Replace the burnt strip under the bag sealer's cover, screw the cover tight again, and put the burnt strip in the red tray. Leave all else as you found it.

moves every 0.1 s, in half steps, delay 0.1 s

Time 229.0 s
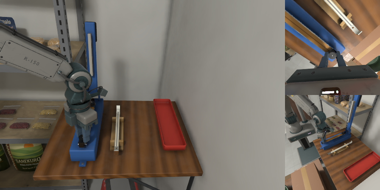C532 R455624374500600500587500451026e393520330

R497500500500392500500
R497500500500392500492
R499500498501392502500
R499500498501392502500
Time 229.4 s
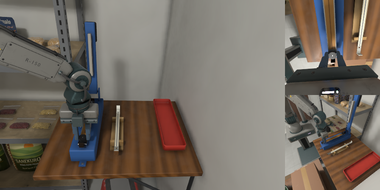C532 R454624374500600500592500540026e395520325

R499500498500398500500
R499500498500436500500
R500500500500486500510
R500500500500542500507
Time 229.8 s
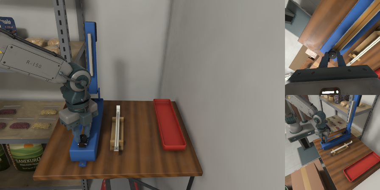C532 R454624374500600499564500577026e397521322

R501500502500586500500
R501500502500606500500
R501500502500610500500
R502500499500608500500
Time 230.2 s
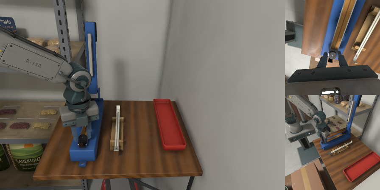C532 R454624374500600500599500515033e394520327

R502498499500608500500
R502498499500608500500
R502500499500600500500
R502500499500562500500
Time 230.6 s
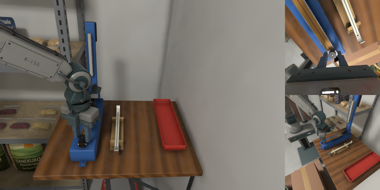C532 R454624374500600500585500447033e392519331

R500500500500514500488
R500500500500458500500
R498500501500414500491
R498500501500394500500
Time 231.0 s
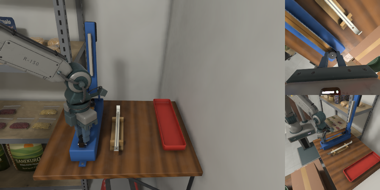C532 R454624374500600500587500451026e392519330

R498500501500392500500
R497500500500392500500
R497500500500392500500
R499500498500392500500
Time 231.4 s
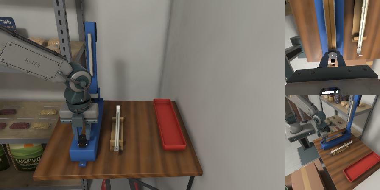C532 R454624374500600500592500540026e395520325

R499500498500398500500
R499500498500436500500
hold
hold
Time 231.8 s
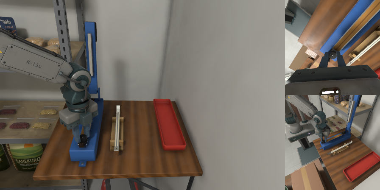C532 R454624374500600499562500578026e397521322

hold
R500500500500546500510
R501500502500592500507
R501500502500606500500
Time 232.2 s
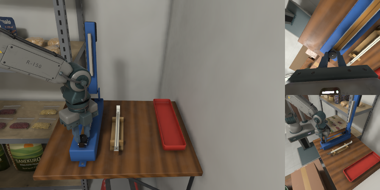C532 R454624374500600499579500561035e396521324

R501500502500608500500
R503500500500608500500
R503498500500608500500
R502498499499608498500
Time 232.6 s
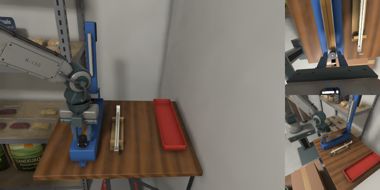C532 R454624374500600500597500475033e393520329

R500500497499600498500
R500500500500562500500
R500500500500516500488
R500500500500458500500
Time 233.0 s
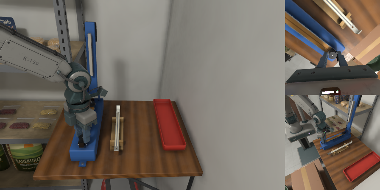C532 R455624374500600500574500433028e391519332

R497500500500412500492
R497500500500394500500
R497500500500392500492
R499500498500392500500
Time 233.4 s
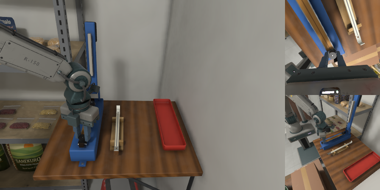C532 R454624374500600500599500490026e394520328

R499500498501392502500
R499500498501392502500
R499500498500400500500
R499500498500436500500
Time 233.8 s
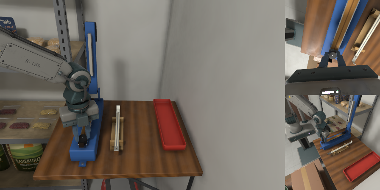C532 R454623374500600500576500565026e396521323

R500500500500484500510
R500500500500542500507
R501500502500588500500
R501500502498606501500
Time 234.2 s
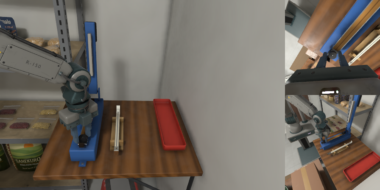C532 R454624374500600500579500562033e396520324

R503500500498608501500
R502500499500608500500
R502498499499608498500
R502498499499608498500
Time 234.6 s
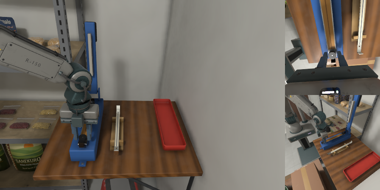C532 R454624374500600500599500484033e393520329

R503500500500600500500
R500500500500562500500
R500500500500516500488
R499500498500458500500
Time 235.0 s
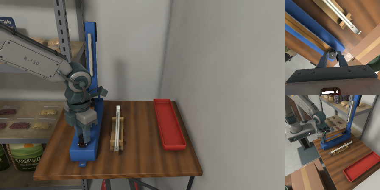C532 R455623374500600500574500433030e391519332

R497500500500412500492
R497498500500394500500
R497498500500392500500
R497498500500392500500
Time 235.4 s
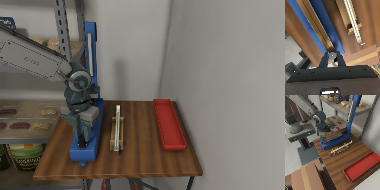C532 R454623374500600500600500500026e394520328

R499496498501392502500
R499498498501392502500
R499498498500400500500
R499498498500438500500
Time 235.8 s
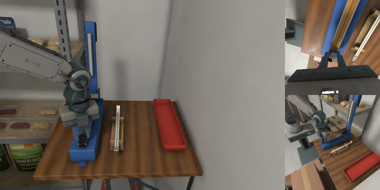C532 R454623374500600500576500565026e396521323

R500500500500478500500
hold
hold
R500484500
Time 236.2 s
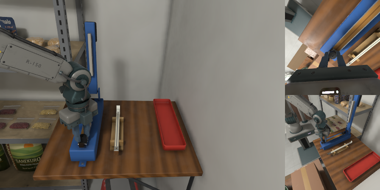C532 R454623374500600500562500578026e397521322

R496470501
R480470503500510500500
R464480505500520500500
R449494509500528500500
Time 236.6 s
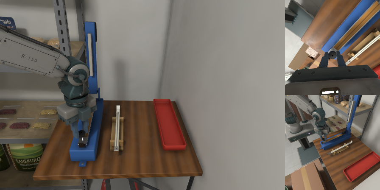C532 R450617374500600500568500573026e392518322

R440504510500534500500
R439510509500536500500
R442514509500536500500
R453524508498536501500
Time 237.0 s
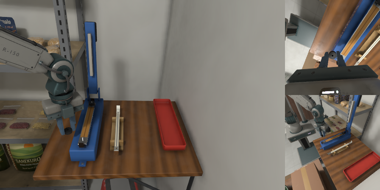C532 R437619377500600500585500553026e383514324

R463534508498536501500
R475544504500536500500
R486552501500536500500
R494558499500536500500
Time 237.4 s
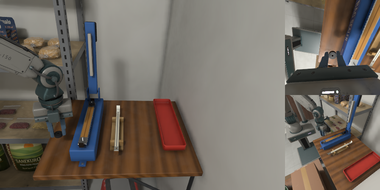C532 R431629378500600500596500527026e384515327

R498560501500532500500
R500548500500524500500
R500534500502516499500
R500524500
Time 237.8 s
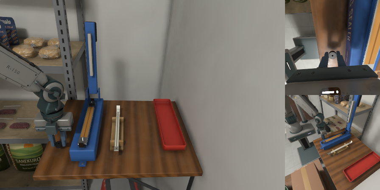C532 R431639378500600500600500509026e389518331

R499520498500502500500
hold
R500502500
hold
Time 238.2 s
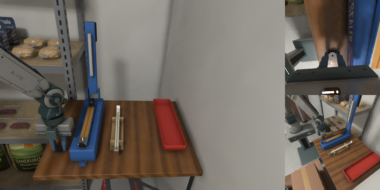C532 R431642378500600500600500507026e391519332

hold
R500500500500500500511
hold
hold
hold
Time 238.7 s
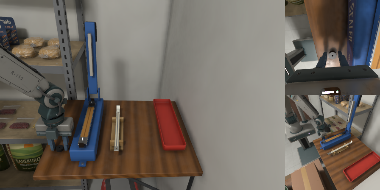C532 R431642378500600500600500507037e391519332

R500492500
R500478500
R504460505502504496500
R510448513510512490500
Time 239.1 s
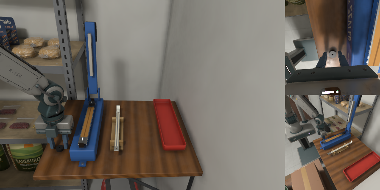C532 R431637378501600501600499506037e388517331

R512440519515520486500
R514438522518524484500
R516442528520524483500
R517446530518524484500
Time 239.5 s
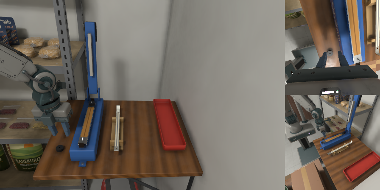C532 R434624383514598512599487489037e377512327

R520452533518524487500
R522460539515526494500
R522472546508526501500
R523484550501528512500
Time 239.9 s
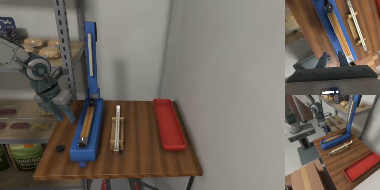C532 R439615392522596518594484469037e374511328

R525494556496530518500
R527502562493530518500
R528506567493530518500
R528506567493530518500
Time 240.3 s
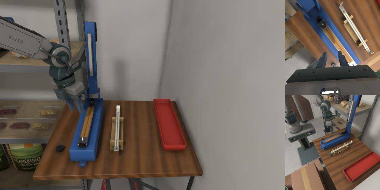C532 R445615407511599509584496446037e386518338

R527506565494528515500
R524508565492526513500
R517510565494520509500
R507514562
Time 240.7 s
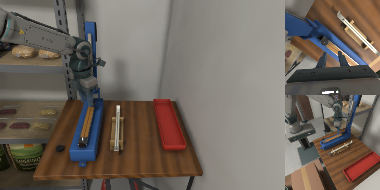C532 R450617421503600503573500432037e395529352

R501518547
R499524528
R500528513
R501526504
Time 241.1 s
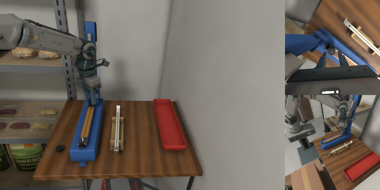C532 R450622427503600504574500432037e398535358

R500518500
R500508500
hold
R499500498
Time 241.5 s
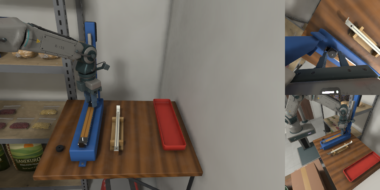C532 R450625427504600504574500432037e398535358

hold
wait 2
R500500500500500500479
hold
hold
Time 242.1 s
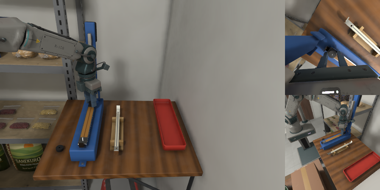C532 R450625427504600504574500432026e398535358

hold
R500500500500476500500
R502500499500432500500
R502500499500402500500
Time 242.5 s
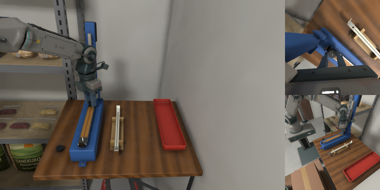C532 R450625427503600504587500451026e400536357

R502498499501392502500
R503498500501392502500
R503498500501392502500
R501498502501392502500
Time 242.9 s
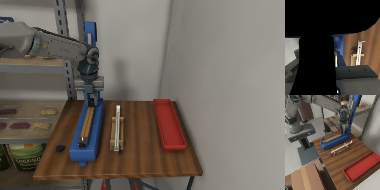C532 R450625427499600505595500530026e406539353

R501498502501392502500
R500498500501416502500
R500498500501460502500
R499498498500514500510
